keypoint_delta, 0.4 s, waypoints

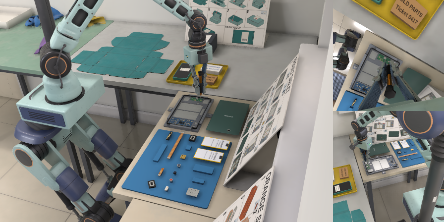R 73 799 1298, 2 100 -7, 92 1 40, 11. Base. Camera 1642, -4 57 82, 100 8 0

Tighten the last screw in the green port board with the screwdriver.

R511505499491500525480500475 B500500500
